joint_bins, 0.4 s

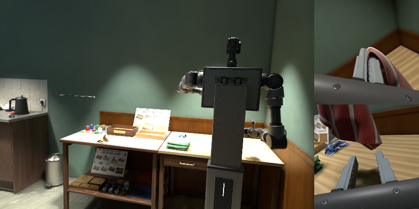R joints -12 7 -5 105 -28 -6 7, 490 -122 1012, 82 56 -11, 56 -83 0, 33. L joints 80 23 -101 123 35 -79 25, 594 13 1314, 92 -34 -19, -38 -73 -56, 2. Torso joints 943. Base. Camera -1503 40 1423, 95 29 -12, 29 -96 3

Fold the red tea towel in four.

128 128 128 128 128 128 128 77 116 126 140 126 140 130 141 8 128 128 128 128
